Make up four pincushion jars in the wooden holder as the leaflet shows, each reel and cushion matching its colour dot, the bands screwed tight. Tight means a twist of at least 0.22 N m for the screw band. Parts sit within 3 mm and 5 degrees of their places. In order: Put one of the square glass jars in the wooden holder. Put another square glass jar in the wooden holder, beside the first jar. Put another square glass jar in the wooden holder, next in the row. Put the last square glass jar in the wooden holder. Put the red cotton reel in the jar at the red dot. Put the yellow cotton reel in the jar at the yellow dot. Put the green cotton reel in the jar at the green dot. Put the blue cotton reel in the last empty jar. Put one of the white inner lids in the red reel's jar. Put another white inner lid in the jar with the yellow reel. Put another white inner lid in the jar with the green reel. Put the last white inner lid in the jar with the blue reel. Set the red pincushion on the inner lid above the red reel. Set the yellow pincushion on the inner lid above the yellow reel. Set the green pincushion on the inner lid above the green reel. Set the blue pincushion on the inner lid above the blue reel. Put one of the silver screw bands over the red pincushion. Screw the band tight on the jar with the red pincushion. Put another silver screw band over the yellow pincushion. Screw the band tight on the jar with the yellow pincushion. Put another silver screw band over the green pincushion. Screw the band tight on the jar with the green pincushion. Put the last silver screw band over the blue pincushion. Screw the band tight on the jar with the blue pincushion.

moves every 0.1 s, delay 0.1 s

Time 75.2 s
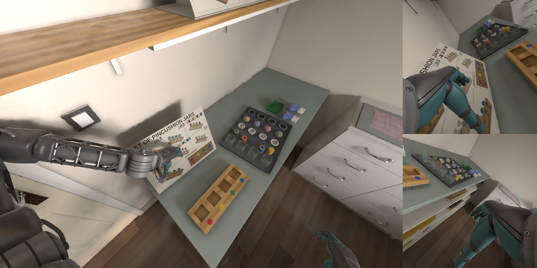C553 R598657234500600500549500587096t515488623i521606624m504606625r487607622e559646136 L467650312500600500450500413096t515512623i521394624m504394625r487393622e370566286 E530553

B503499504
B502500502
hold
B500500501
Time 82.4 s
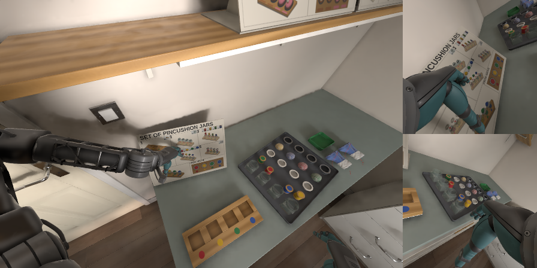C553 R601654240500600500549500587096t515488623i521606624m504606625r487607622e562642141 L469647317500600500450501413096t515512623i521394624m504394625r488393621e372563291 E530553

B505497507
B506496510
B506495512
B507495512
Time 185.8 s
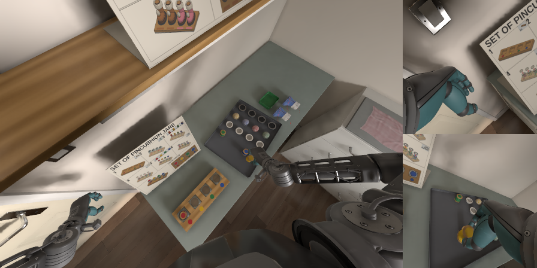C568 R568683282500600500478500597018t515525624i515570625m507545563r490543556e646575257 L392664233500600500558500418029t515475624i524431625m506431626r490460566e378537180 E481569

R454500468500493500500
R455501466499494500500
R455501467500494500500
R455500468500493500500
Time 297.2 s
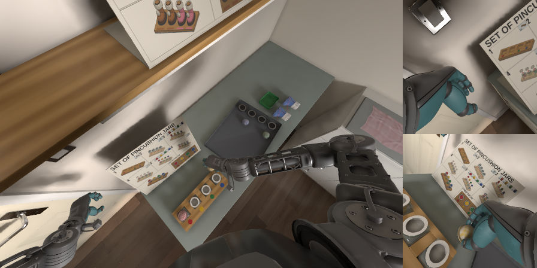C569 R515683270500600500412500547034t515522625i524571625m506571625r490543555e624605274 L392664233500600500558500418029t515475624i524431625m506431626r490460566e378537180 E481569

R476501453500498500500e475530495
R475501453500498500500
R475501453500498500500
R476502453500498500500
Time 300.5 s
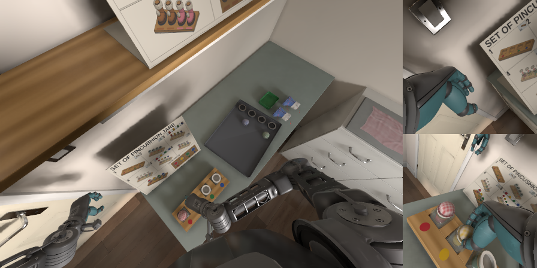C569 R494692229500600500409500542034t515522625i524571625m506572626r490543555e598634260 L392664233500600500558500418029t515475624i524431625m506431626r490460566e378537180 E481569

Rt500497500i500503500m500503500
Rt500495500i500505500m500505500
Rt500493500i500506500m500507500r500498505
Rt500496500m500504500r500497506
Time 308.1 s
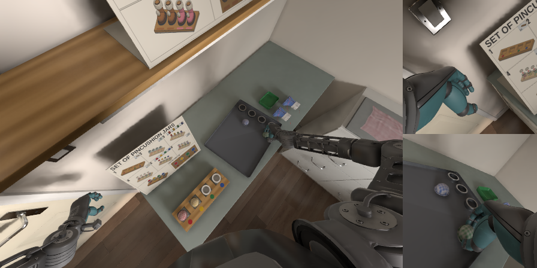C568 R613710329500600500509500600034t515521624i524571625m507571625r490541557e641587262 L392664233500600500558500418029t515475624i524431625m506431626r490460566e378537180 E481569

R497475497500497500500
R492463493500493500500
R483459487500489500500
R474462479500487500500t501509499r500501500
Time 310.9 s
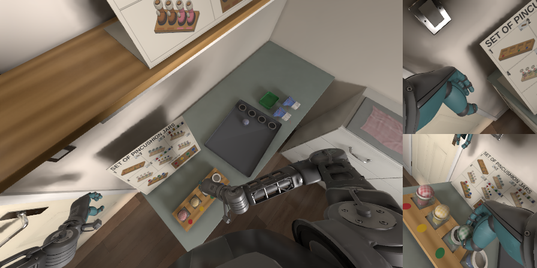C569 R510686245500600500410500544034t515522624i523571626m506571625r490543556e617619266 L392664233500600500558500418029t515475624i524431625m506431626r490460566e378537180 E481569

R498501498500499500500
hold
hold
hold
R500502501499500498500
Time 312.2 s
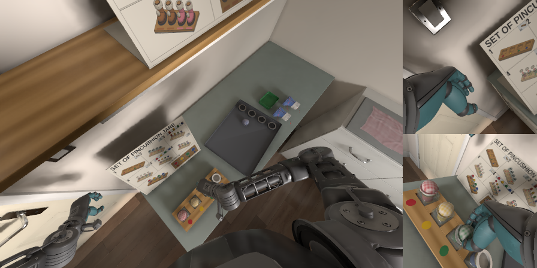C569 R509690244513599494410514542034t514522624i524571625m506571625r490543556e610623269 L392664233500600500558500418029t515475624i524431625m506431626r490460566e378537180 E481569

R499502500501500502500
R500502500501501504500t502508499
R501502500503501506500
R502502499504500507500
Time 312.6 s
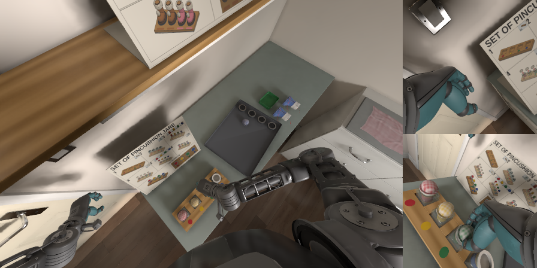C569 R508691244509599496410510542034t514522624i524571625m506571625r490543556e611623267 L392664233500600500558500418029t515475624i524431625m506431626r490460566e378537180 E481569

R503502498503499507500
R503502499502500505500
R502502500
hold
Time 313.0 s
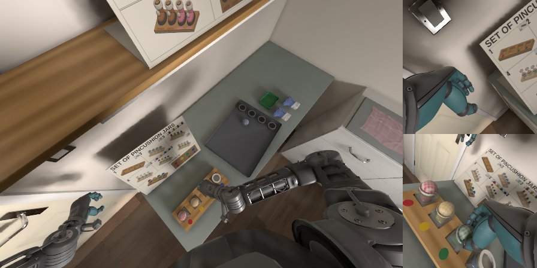C569 R509692244500600500409500542034t515522624i524571625m506571625r490543556e615622265 L392664233500600500558500418029t515475624i524431625m506431626r490460566e378537180 E481569

Rt500506499i500497500
Rt500502500i500499500m500499500
Rt500499500i500501500m500501500
Rt500497500i500503500m500503500
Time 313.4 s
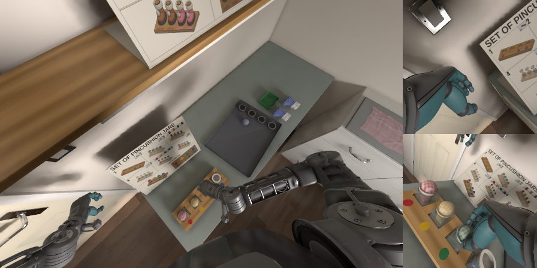C569 R509692244500600500410500543035t515521624i524571626m506571625r490543556e616622264 L392664233500600500558500418029t515475624i524431625m506431626r490460566e378537180 E481569

Rt500495500i500505500m500505500
Rt500495500i500506500m500506500r500498504
Rt500497500r500499505
Rr500499505
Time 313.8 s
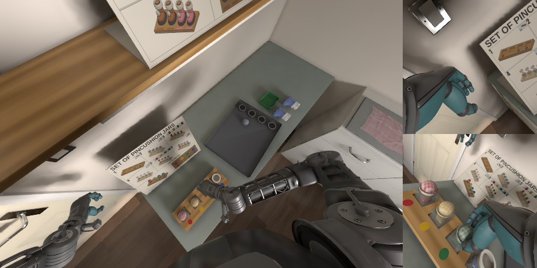C569 R509692244500600500410500543043t515517624i524575626m506575626r490543557e616622264 L392664233500600500558500418029t515475624i524431625m506431626r490460566e378537180 E481569

Rr500499505
Rr500499504
Rr500499503
hold
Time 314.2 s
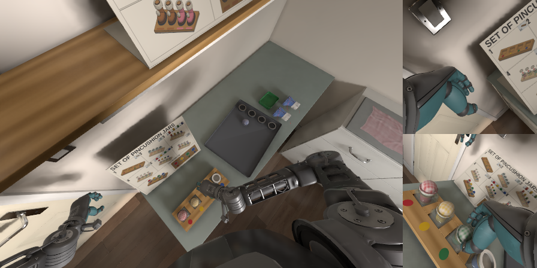C569 R509692244500600500410500543048t515515624i524579626m506578625r490540564e616622264 L392664233500600500558500418029t515475624i524431625m506431626r490460566e378537180 E481569

Rr500500501
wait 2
R500488500t500499500i500501500m500501500
R501476502500502500500
R510476516500505500500e512485508
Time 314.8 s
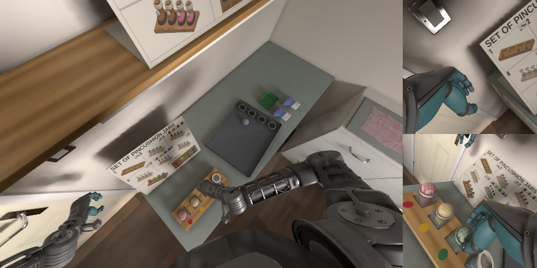C569 R509688244500600500410500543049t515515624i524579626m506579626r490540566e616622265 L392664233500600500558500418029t515475624i524431625m506431626r490460566e378537180 E481569

R520482531500508500500
R527490542500509500500
R529496544500509500500
R530499546500509500500
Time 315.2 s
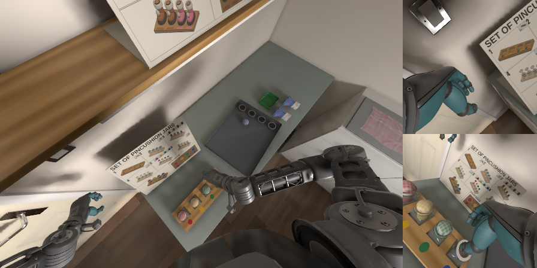C568 R518682258500600500415500553050t515514624i524579626m506579626r490540566e624612267 L392664233500600500558500418029t515475624i524431625m506431626r490460566e378537180 E481569

R530500546500509500500
R530500546500510500500
R529500546500510500500
R529500546500509500500
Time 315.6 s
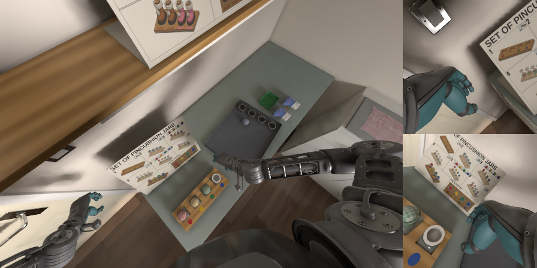C569 R531682278500600500424500565050t515514624i524579626m506579626r490540566e634599267 L392664233500600500558500418029t515475624i524431625m506431626r490460566e378537180 E481569

R530499546500509500500
R530499546500510500500
R530500545501510500500
R530500546501509500500
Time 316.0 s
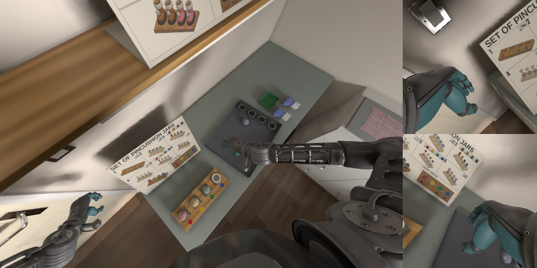C568 R544682298500600500434500575050t515514624i524579626m506579626r490540566e639589266 L392664233500600500558500418029t515475624i524431625m506431626r490460566e378537180 E481569

R530500545500509500500
R530499546500510500500e501489503
R530499546500510500500
R530499546501509500500
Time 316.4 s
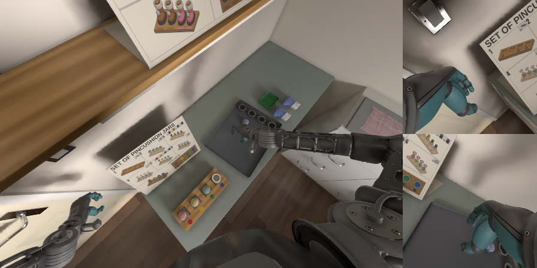C569 R558682318500600500445500584050t515514624i524579626m506579626r490540566e640584266 L392664233500600500558500418029t515475624i524431625m506431626r490460566e378537180 E481569

R530500545501509500500
R529500545500509500500
R529500546500509500500
R528508544500510500500
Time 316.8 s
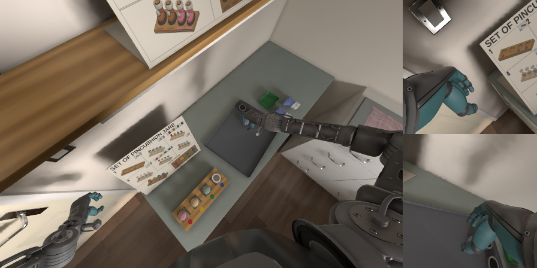C569 R571682338500600500457500590050t515514624i524579626m506579626r490540566e640582267 L392664233500600500558500418029t515475624i524431625m506431626r490460566e378537180 E481569

R526517540501510500500
R519529529501509499500
R512537518500507499500
R505534508500505500500
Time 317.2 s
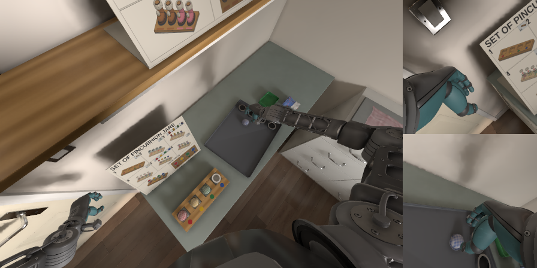C568 R581692353500600500470500595050t515514624i524579626m506579626r490540566e635588272 L392664233500600500558500418029t515475624i524431625m506431626r490460566e378537180 E481569

R502524502501504500500
R501512500e495506503
Re498500503
hold
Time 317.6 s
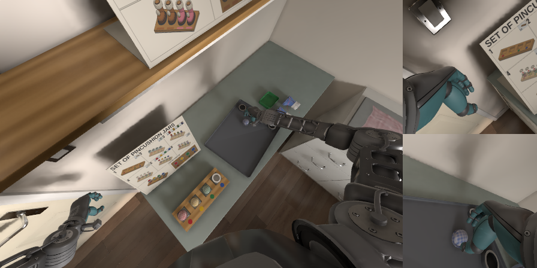C569 R582700354500600500474500597050t515514624i524579626m506579626r490540566e631595274 L392664233500600500558500418029t515475624i524431625m506431626r490460566e378537180 E481569

hold
hold
R500500500
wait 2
R500507500
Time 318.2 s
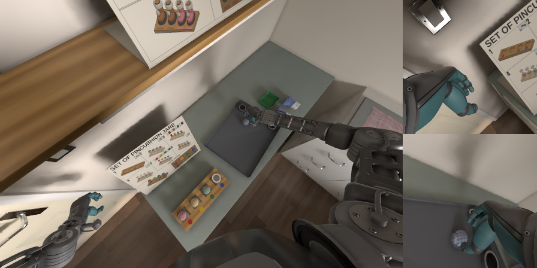C568 R582700354500600500474500597050t515514624i524579626m506579626r490540566e631594274 L392664233500600500558500418029t515475624i524431625m506431626r490460566e378537180 E481569

R500515500
R499519499
R499519500
R500515500
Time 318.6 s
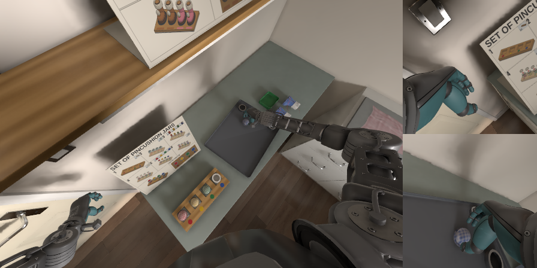C569 R582705354500600500474500597050t515514624i524579626m506579626r490540566e629598275 L392664233500600500558500418029t515475624i524431625m506431626r490460566e378537180 E481569

R500510500
R501505500
hold
hold
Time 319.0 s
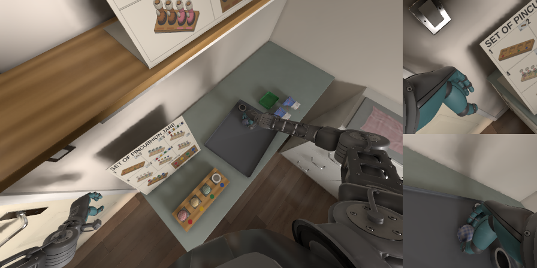C569 R582710354500600500474500597050t515514624i524579626m506579626r490540566e626601275 L392664233500600500558500418029t515475624i524431625m506431626r490460566e378537180 E481569

Rt500505500i500495500m500495500
hold
Rt500505500i500494500m500495500
Rt500504500i500494500m500495500
Rt500504500i500494500m500495500
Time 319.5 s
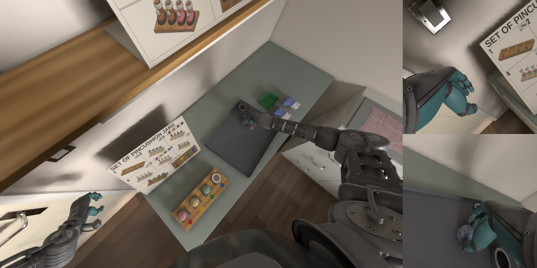C569 R582710354500600500474500597040t515519624i524574626m506574625r490540566e626601275 L392664233500600500558500418029t515475624i524431625m506431626r490460566e378537180 E481569

Rt500504500i500494500m500495500
Rt500502499i499498499m500499499
Rt501507499i499497499m500498499r500500499
Rt501512498i499496499m500496498r500500497
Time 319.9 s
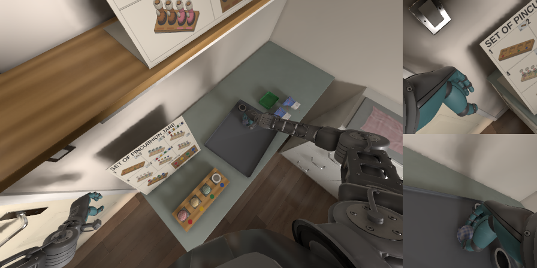C568 R582710354500600501474500597036t515520625i524570626m506571626r490540566e626601275 L392664233500600500558500418029t515475624i524431625m506431626r490460566e378537180 E481569

Rt501513498i499495499
Ri499493499m500494499r500500497
Rr500500497
hold
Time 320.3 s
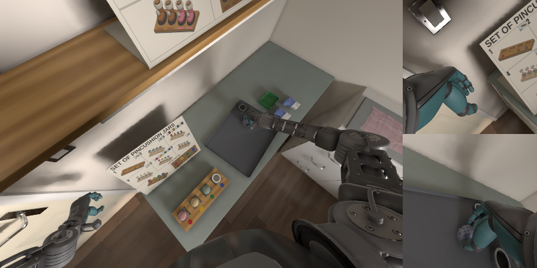C569 R582710354500600500474500597034t515521624i524570626m506571625r490540563e626601275 L392664233500600500558500418029t515475624i524431625m506431626r490460566e378537180 E481569

Rm500494498r500500497
hold
Rr500501497
hold
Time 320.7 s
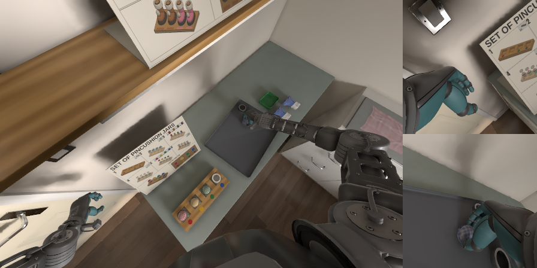C568 R582710354500600501474500597034t515521624i524570626m506570625r490540559e626601275 L392664233500600500558500418029t515475624i524431625m506431626r490460566e378537180 E481569

hold
R499488499499499500500r500501499
R498475496499498500500
R495464490500495500500
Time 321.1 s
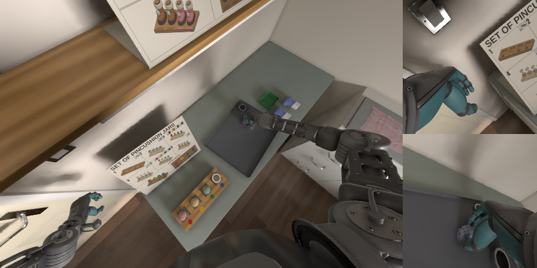C569 R581708353500600500474500596034t515521625i524569626m506570625r490542557e627600275 L392664233500600500558500418029t515475624i524431625m506431626r490460566e378537180 E481569

R489459481500491500500r500501499
R483462472500489500500
R478470465500489500500
R474479458499488500500
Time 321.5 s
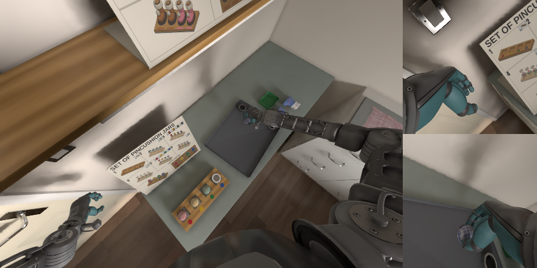C569 R577692346500600501463500593034t515521625i524569626m506570625r490543556e636588271 L392664233500600500558500418029t515475624i524431625m506431626r490460566e378537180 E481569

R473486456499488500500
R473492455500489500500
R473496454500489500500
R472498454499489501500
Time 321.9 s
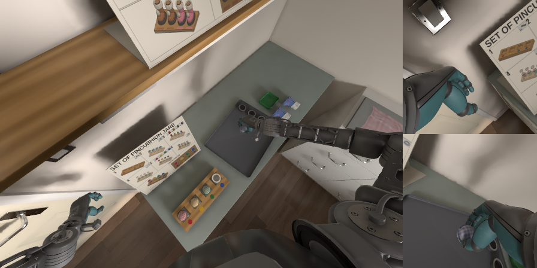C568 R565685328501600501447500585034t515521625i524569626m506570625r490543556e640583266 L392664233500600500558500418029t515475624i524431625m506431626r490460566e378537180 E481569

R472500454499489500500
R472501453499489500500
R472501453499488500500
R472501454500488500500e496508503
